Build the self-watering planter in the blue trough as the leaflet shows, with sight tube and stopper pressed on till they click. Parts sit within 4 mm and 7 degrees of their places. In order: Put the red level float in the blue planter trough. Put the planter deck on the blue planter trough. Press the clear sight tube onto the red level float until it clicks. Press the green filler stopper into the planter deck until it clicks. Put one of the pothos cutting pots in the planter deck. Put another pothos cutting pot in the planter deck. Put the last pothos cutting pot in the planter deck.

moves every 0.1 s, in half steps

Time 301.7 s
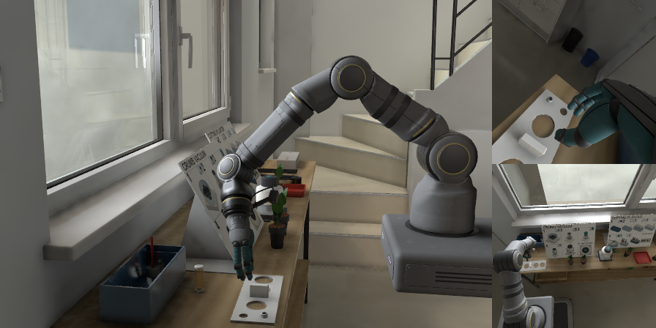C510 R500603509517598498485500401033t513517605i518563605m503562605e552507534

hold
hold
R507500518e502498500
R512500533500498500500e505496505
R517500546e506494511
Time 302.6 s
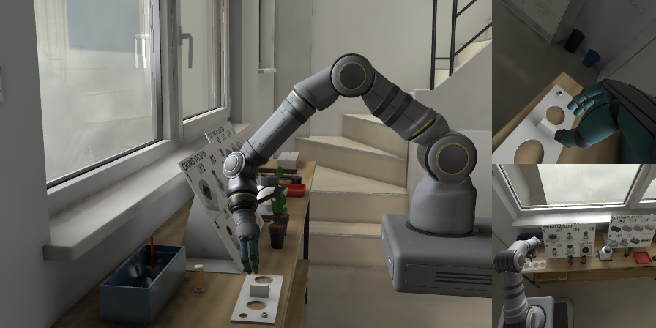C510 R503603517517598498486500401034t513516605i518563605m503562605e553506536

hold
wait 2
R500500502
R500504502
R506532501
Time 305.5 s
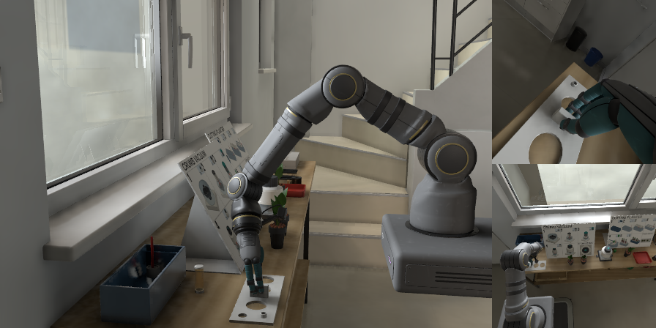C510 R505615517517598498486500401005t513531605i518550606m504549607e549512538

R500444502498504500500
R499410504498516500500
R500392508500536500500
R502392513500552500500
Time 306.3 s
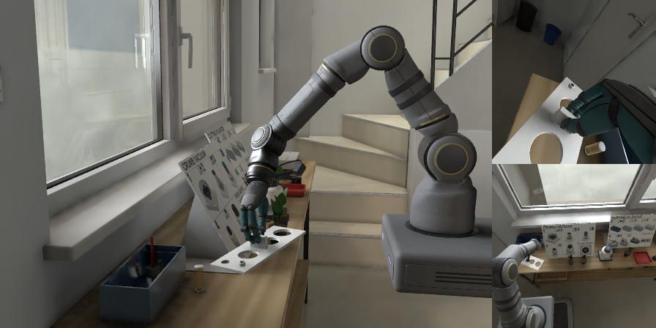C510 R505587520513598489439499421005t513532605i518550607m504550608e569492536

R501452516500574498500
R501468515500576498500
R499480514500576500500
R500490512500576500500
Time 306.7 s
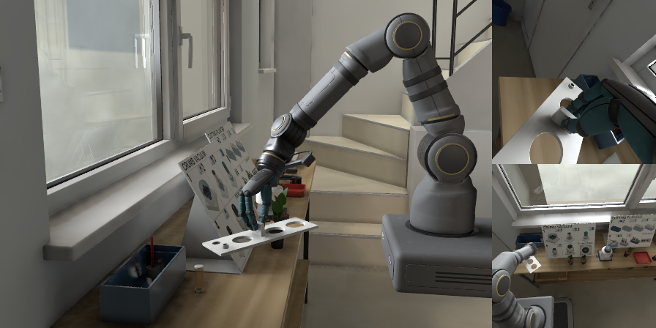C510 R505582522509598485414500449005t513532605i518550607m504550608e580486534

R502494513500574500500
R502498513500574500500
R502498513500576500500
R500500510500566500500
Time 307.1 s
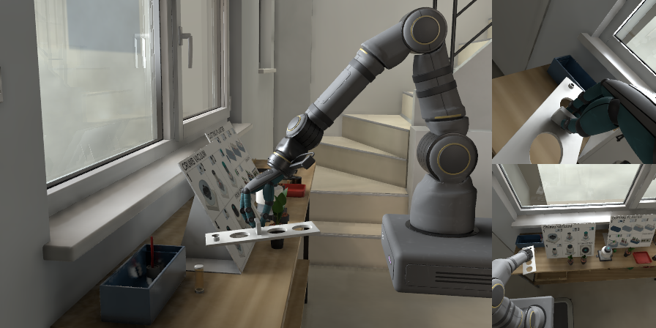C510 R505582524501598482400500495005t513533605i518551607m504550608e587484532

R500498508500550500500
R501500506500536500500
R501500506500528500500
R499500504500524500500
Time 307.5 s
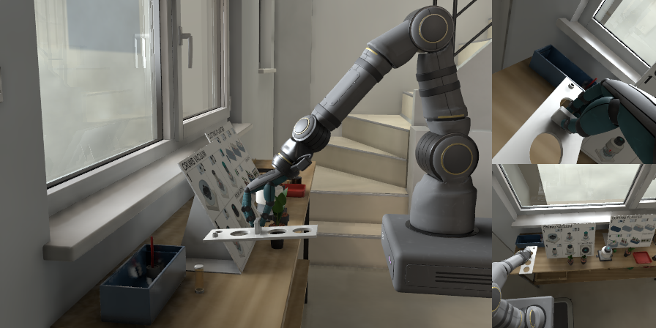C510 R505582525497598482401500516005t513533605i518551607m504550608e590483530

R499500504500524500500e503500476
R499500504500524498500
R499500504500526498500
R499498506500530500500
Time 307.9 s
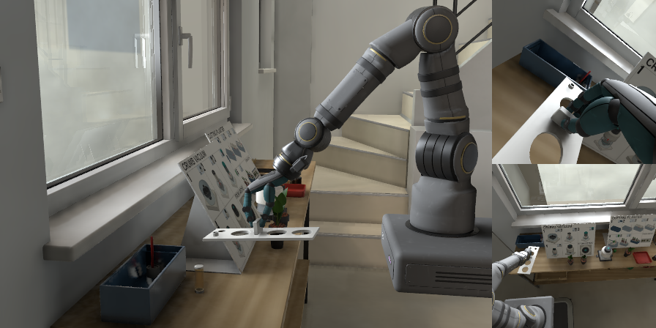C510 R505583525495598482404501529005t513533605i518551607m504550608e590483526

R499496506502530500500e506506438
R499496506502530500500
R498496508500534500500
R498498510500546500500
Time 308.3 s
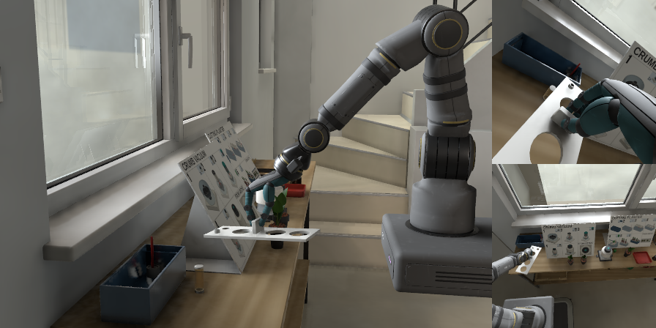C510 R505582526493598484410501543005t513533605i518551607m504550608e591484516

R497498514500560502500
R497496514502570502500
R497496516502574502500
R499498516500576500500
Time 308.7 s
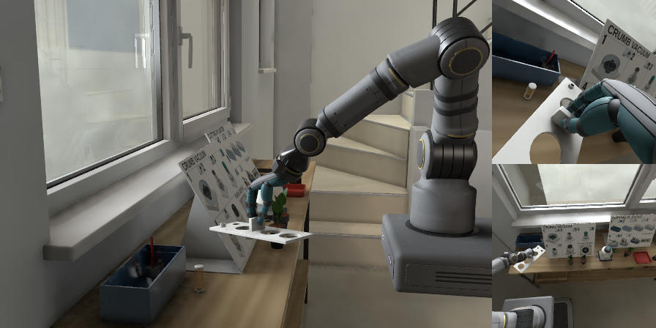C510 R505582529486598488435500576005t513533605i518551607m504550608e592493495

R499498516500576500500
R499500516500576500500
R498500518500576500500
R498500518500576500500
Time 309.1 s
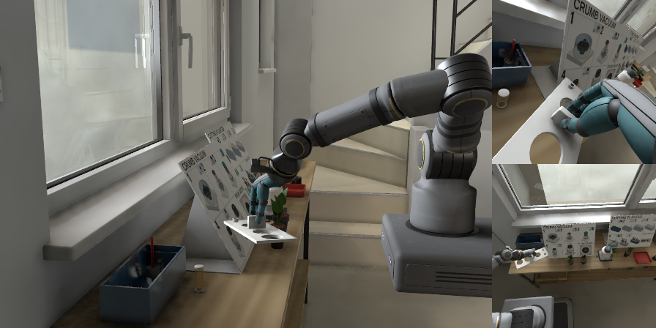C510 R504582531483598494473501596005t513533605i518551607m504550608e590509479

R498500518500574500500
R499500516500568498500
R499500516500560498500
R500500512500540498500
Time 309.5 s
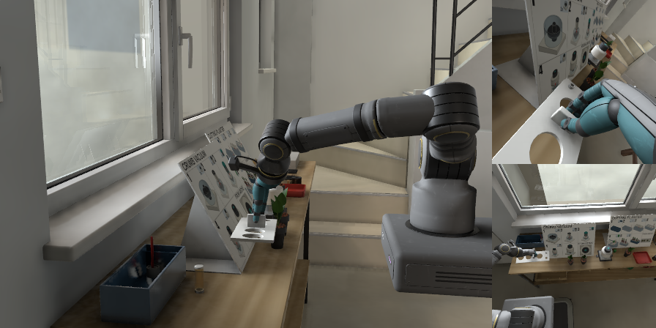C510 R504582534482598501507501600005t513533605i518551607m504550608e583520474

hold
hold
R500498502
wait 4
R499498504
hold
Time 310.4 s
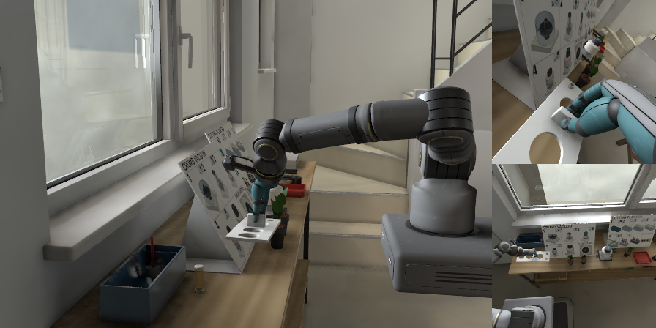C510 R504582534483598503516500599005t513533605i518551607m504550608e581522474

hold
B504502500
B515508501
B529515501
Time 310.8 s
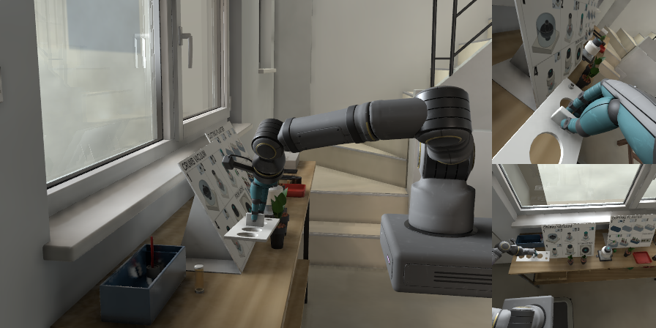C510 R502581534482598502516500599005t513533605i518551607m504550608e578522474

B540521501
B545524501
B543523501
B535518501
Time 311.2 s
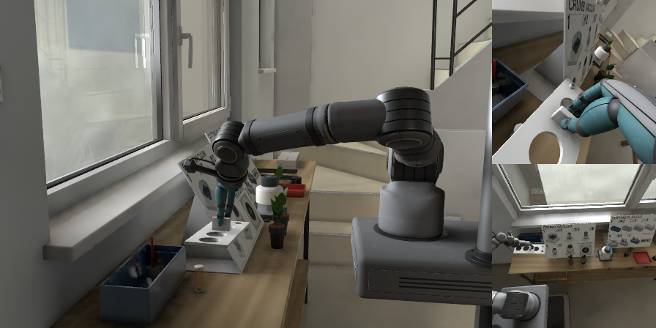C510 R483582527483598503516500599005t513533605i518551607m504550608e560522467

B521510500
Rt495501499
Rt494502498m500495498
R504496501500500502500t493503497
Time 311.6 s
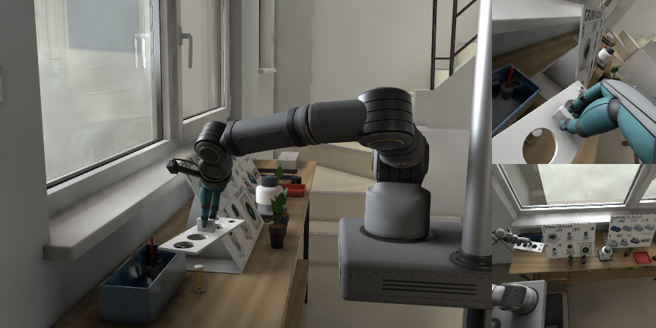C510 R478582525483598503516500599006t513529605i518550606m504547607e554522465

R498500500t494508496
Rt496512496
Rt497516495
hold
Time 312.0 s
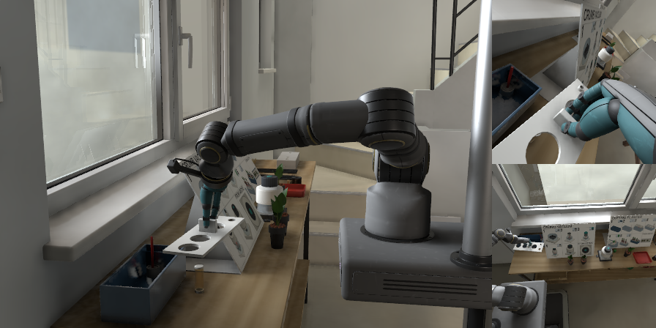C510 R478582525482598503516500599006t510529605i518549606m503547607e554522465

hold
Rt498507499
Rt499509498
Rt500512497
Rt501516495
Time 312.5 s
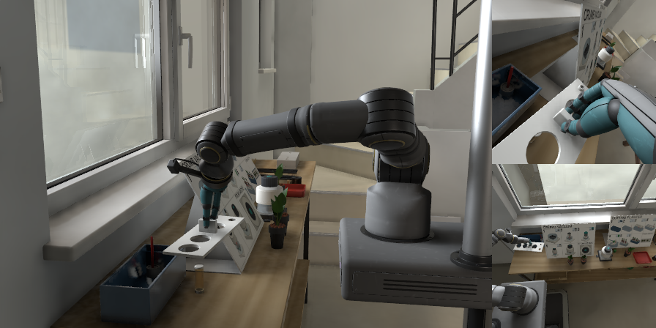C510 R478582525482598503516500599006t510530605i518550606m503548607e554522465

Rt501517494
R486502497498496502500
R463508491498488502500
R438514482495482503500
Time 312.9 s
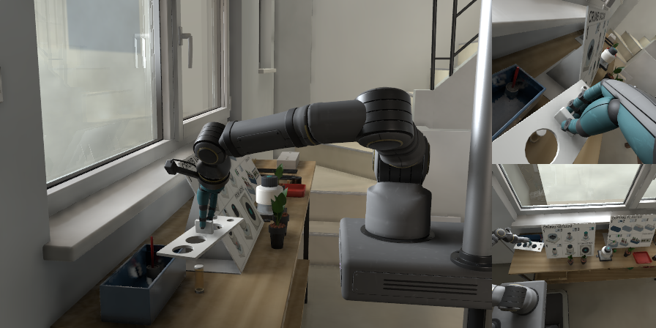C510 R474583524482598501513501599006t512532605i518552607m503548607e553522466

R423516476495476505500
R423516476493476505500
R435512481493480505500
R454508487495486503500
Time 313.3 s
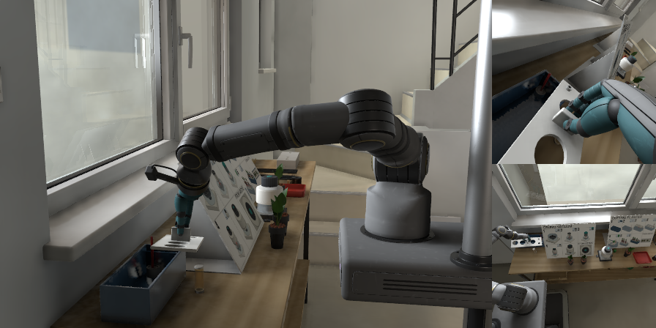C510 R463585520480598496501504600005t509534604i518551607m503551608e547523468

R475504493497492504500
hold
hold
hold
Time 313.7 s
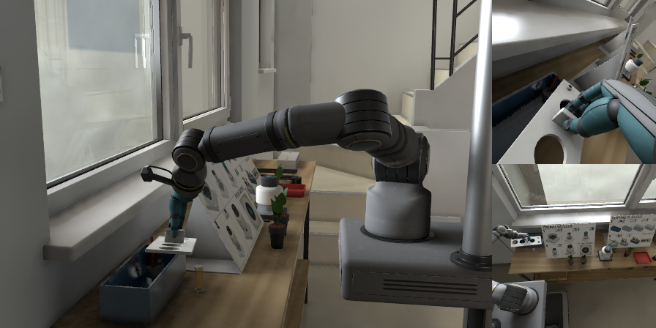C510 R460586519479598495498505600005t509534604i518551607m503551608e546523469

R483492503509510496500t500500499
R465484501518520491500t501500499
R446482503525526487500t502501499
R438484504527528487500t503505499
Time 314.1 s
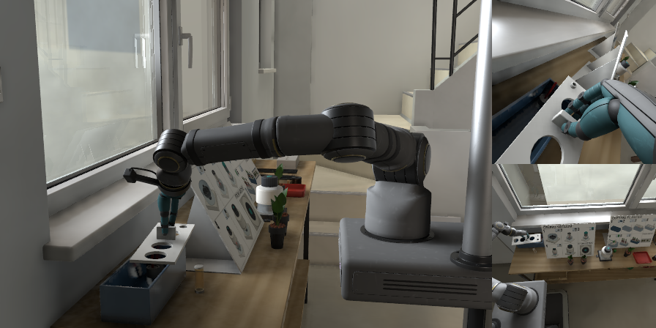C510 R455584519484598506508495600006t510529605i518548606m503548607e540528471

R433490507524524491500t504510498
R435496507518518493500
R454500505511510496500
hold
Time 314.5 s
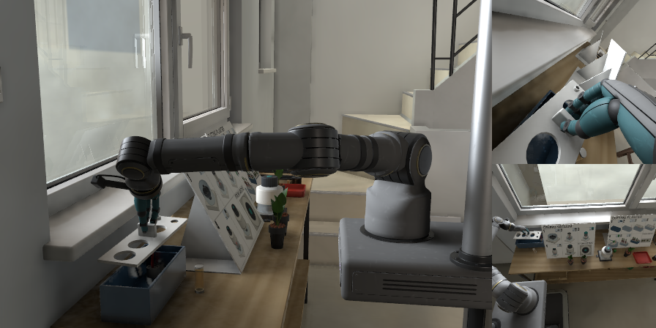C510 R446583521489598518518484597006t512530605i518549606m503547607e527537480

hold
hold
R500498502
hold
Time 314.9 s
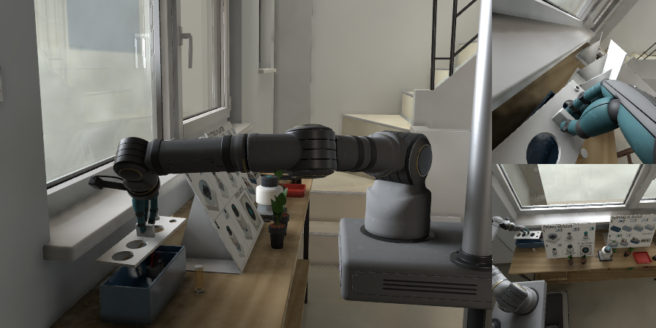C510 R445583521489598518518484597006t512530605i518549606m503547607e526538481

R500498502496496501500
R501502504493492503500
R503504507489486504500
R503504507487484504500
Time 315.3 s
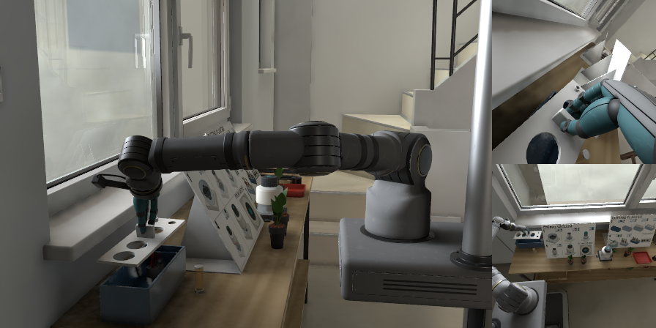C510 R445584521487598513514488598006t512530605i518549606m503547607e528536480

R503504507487482504500
R505506507487482504500
R503504507489486504500
R503502505
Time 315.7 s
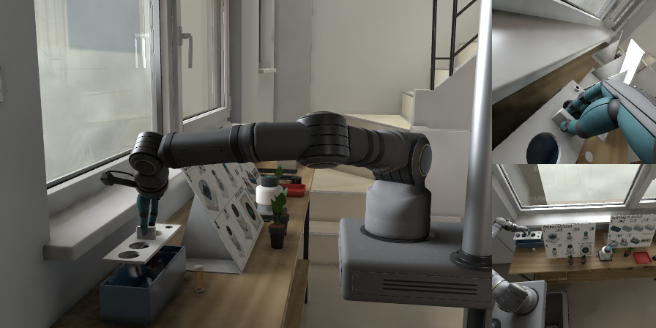C510 R445585521485599506505495600006t512530605i518549606m503547607e531532478

hold
hold
hold
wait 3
R501498504
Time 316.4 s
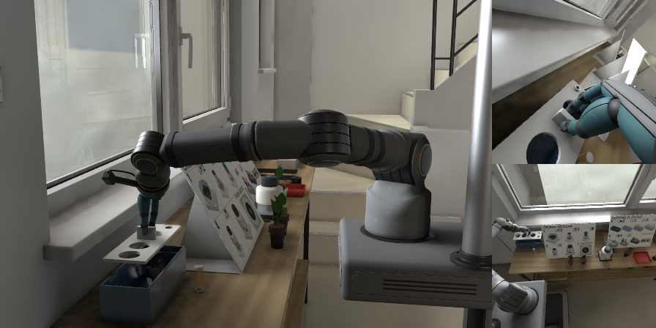C510 R446585521484599505504496600006t512530605i518549606m503547607e531532477

hold
hold
hold
R500510502500498500500
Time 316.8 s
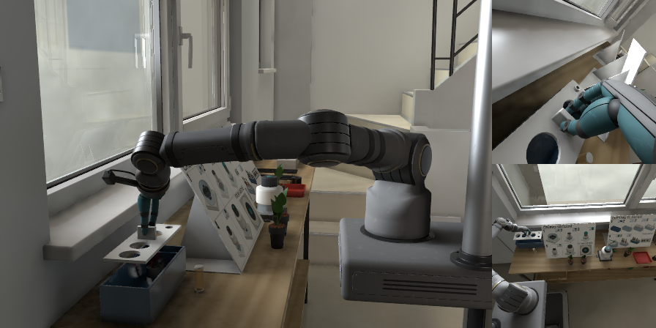C510 R446585522484599505504496600006t512530605i518549606m503547607e531531477

R500520502
R500520502
R500512500
hold
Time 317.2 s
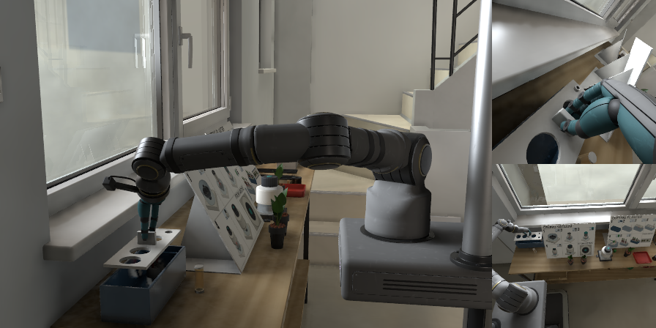C510 R446588522484599505503496600006t512530605i518549606m503547607e531533477

hold
hold
R500498502498500502500
R500500502
R500504502e498508498
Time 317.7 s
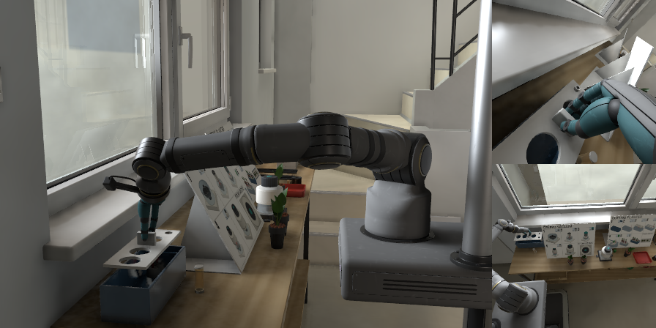C510 R445588522483599504503497600006t512530605i518549606m503547607e531532477

R502508502
R502514502
R502520502
R500528502
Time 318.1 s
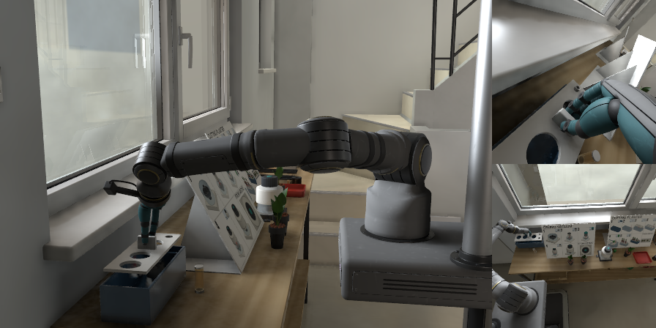C510 R446591522483599504503497600006t512530605i518549606m503547607e531534476

R500532502
R500526502
hold
hold
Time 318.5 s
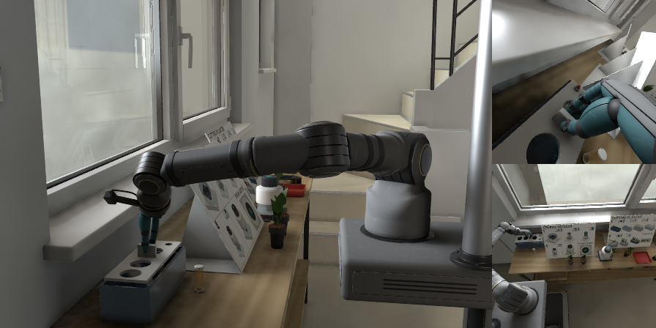C510 R446595522483599504503497600006t512530605i518549606m503547607e531536476

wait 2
R502498500497500495500
R500498498494500489500
R498500500491500484500
R495502503491500482500
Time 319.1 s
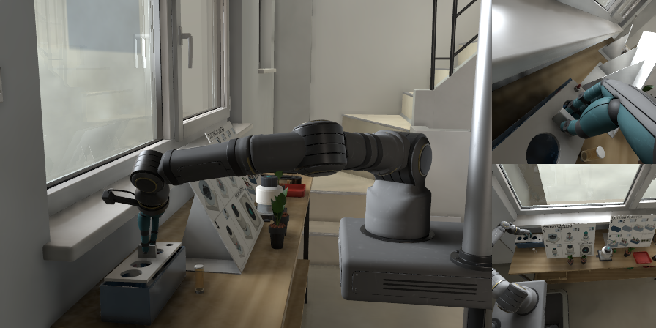C510 R446595521488599501503499600006t512530605i518549606m503547607e529536478

R496502507
R498502512
R500504508502500498500
R500506502506500499500
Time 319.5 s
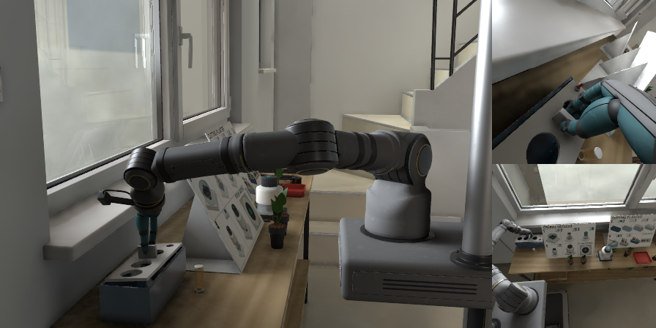C510 R445596522493600499503501600006t512530605i518549606m503547607e527536481

R496506499
R494504499504500503500
R498506500504500513500
R505508497504500521500
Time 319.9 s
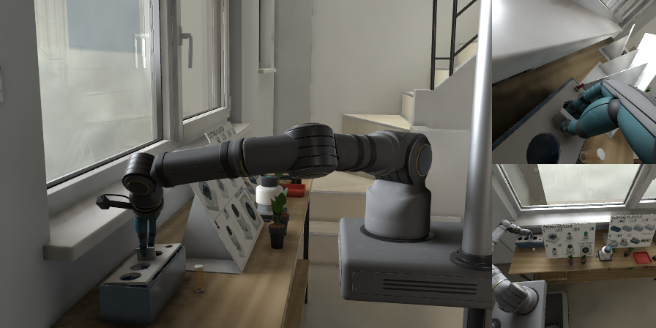C510 R445597522493600502503498600006t512530605i518549606m503547607e527538481

R509512498504500519500
R508514500
R506514501
R504512503
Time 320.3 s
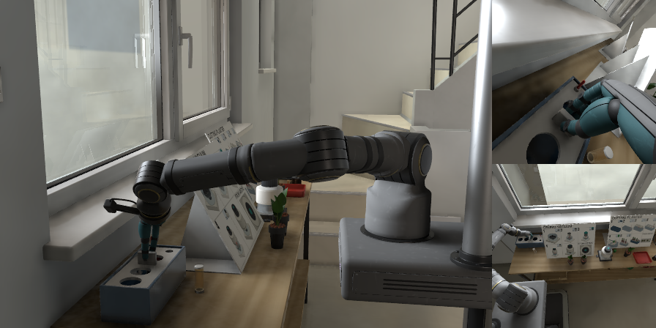C510 R445599521484599504503496600006t512530605i518549606m503547607e530538477

hold
hold
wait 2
R500500502t500502499i500498499m500498499
Rt500499500i500499500m500499500
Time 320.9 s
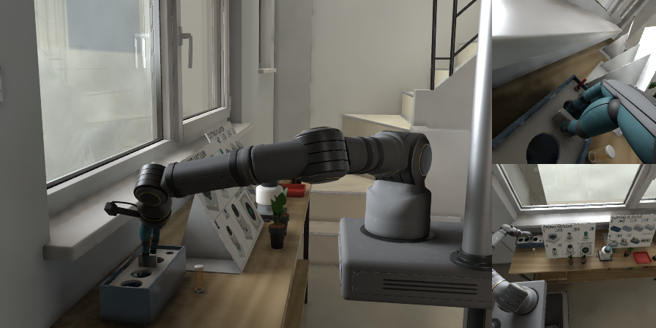C510 R446600522483599504504496600007t511529605i518550606m503548607e530539476

Ri500501500m500501500
Rt500499500i500502500m500502500
Rt500498500i500503500m500503500
Rt500497500i500503500m500503500
Rt501493499i500507499m500508499
Rt501492499i499507499m500509498
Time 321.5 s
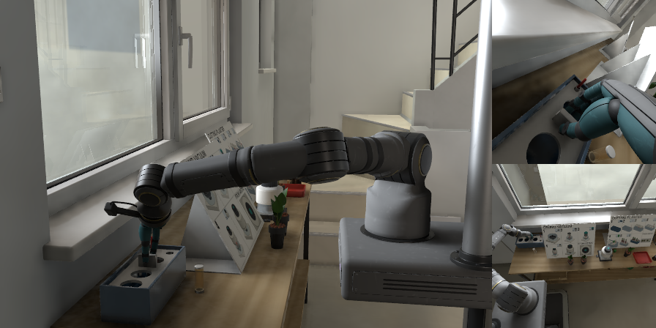C510 R446600522483599504503496600015t511525605i518554606m503552607e530539476

Rt501494499
hold
Rm500501500
hold
Ri500499500
hold
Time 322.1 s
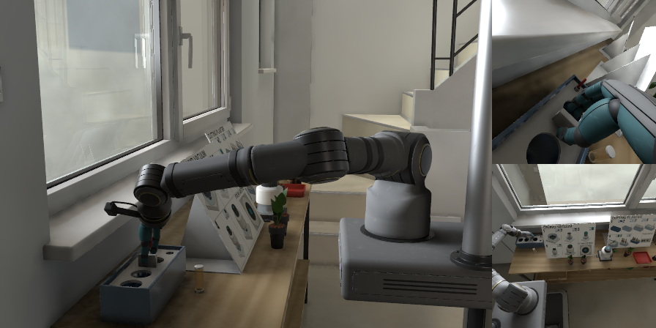C510 R446600522483599504503496600027t512519604i517559605m503559605e530539476

R502480500
R502446500t500501500
R504414501
R504398503
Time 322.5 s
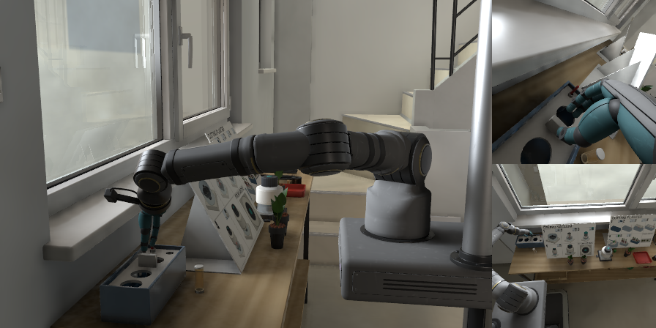C510 R446592521483598504503496600026t512520604i517558605m503559605e531535476

R504414503e510464502
R502444502e506482501
hold
hold
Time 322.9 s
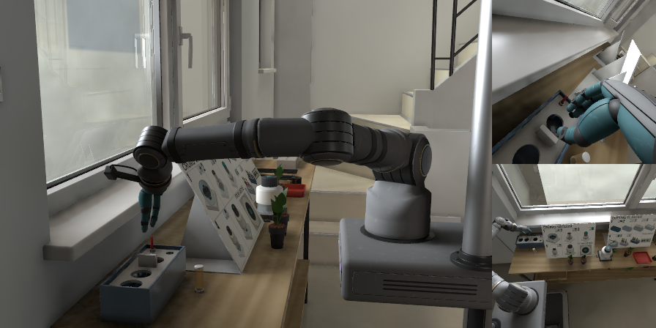C510 R446582521483599504503496600025t512520604i517558605m503559605e532531476

R500498502
hold
Ri500501500
Rt500496501i500505501m500497498
Rt500487502i499515502m500486489
Rt500477501i497524500m501478472
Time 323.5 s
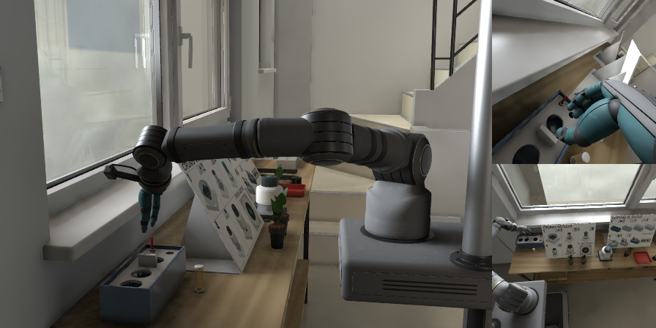C510 R446582521483599504504496600030t512517605i517564607m503555603e532531477

Rt501474498i496525497m502482467
Rt500480497m501491472
Rm501498482
Ri499503499
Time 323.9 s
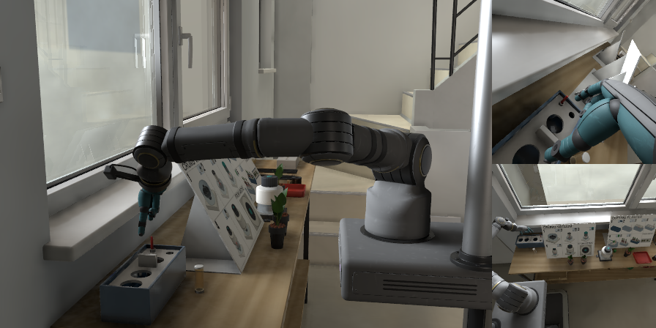C510 R446582521483599504504496600058t512492604i514588604m505537567e532531477

hold
Rm500500498
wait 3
R500500502498500502500
R499502504491500504500
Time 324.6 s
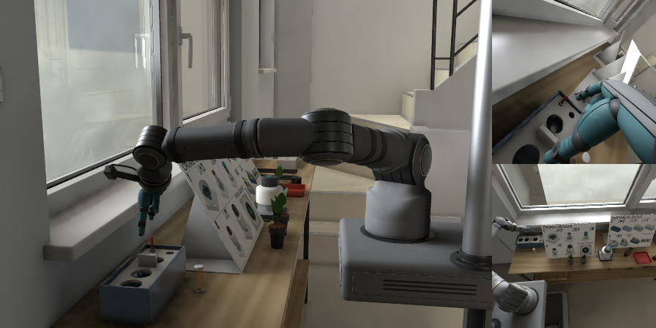C510 R446582521483599504503496600060t512490603i513589604m505536562e532531477

R496502507478498510500
R494504509466498518500
R494504511452498527500e511430525
R496504509444500536500e518412534
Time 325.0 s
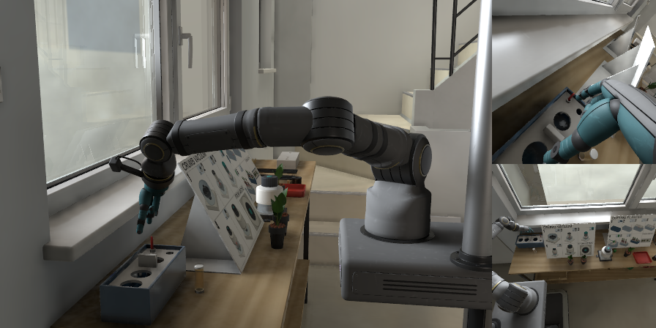C510 R445583522475596488502513599060t512490603i513589604m505536562e533525478

R501500506438504545500e525396546
R509494504439510551500
R520490502445518552500e544390564
R536488501451524549500
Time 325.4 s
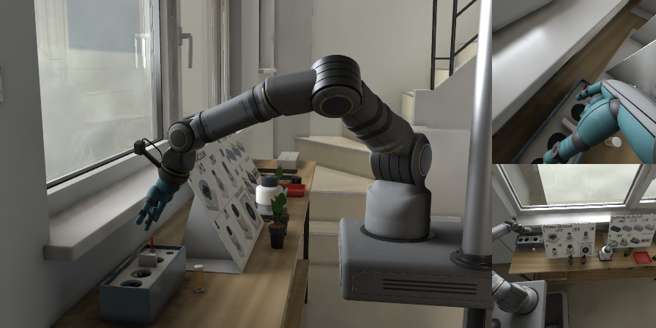C510 R445583521454580462498542591060t512490603i513589604m505536562e538508486

R551490502460528545500
R564492505468530536500
R573494504478530528500
R575498505486528520500
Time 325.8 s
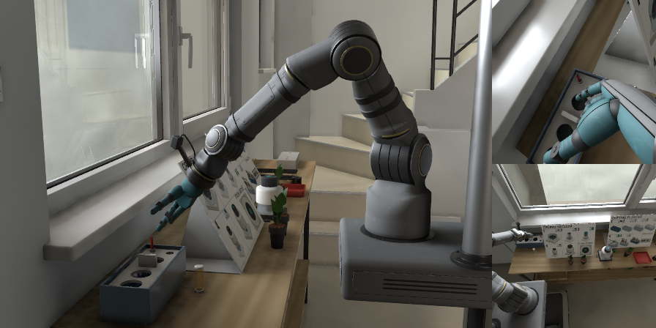C510 R453580521428554456499562578060t512490603i513589604m505536562e548493499

R569500504491522513500
R556502505495516505500
R538502504498510502500
hold
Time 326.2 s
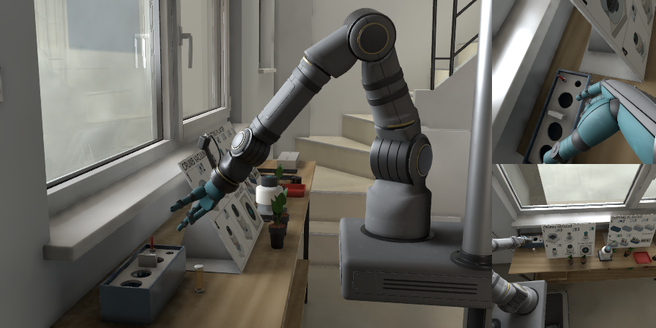C510 R463580522421548462504565576060t512490603i513589604m505536562e556486508

hold
hold
hold
R500500502
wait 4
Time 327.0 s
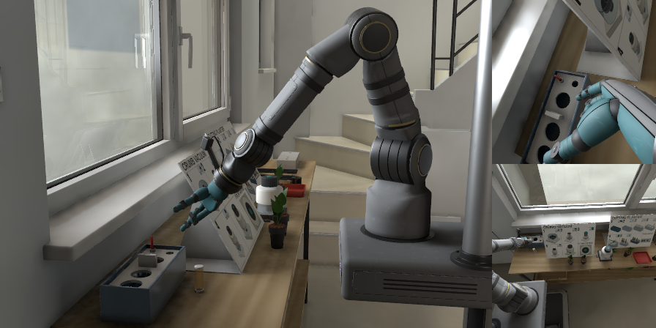C510 R464580522420548463504565576060t512490603i513589604m505536562e556486508

R498500502500502502500
R494498501505504503500
R487498504515506507500e491506494
R479498502527512509500e484510489
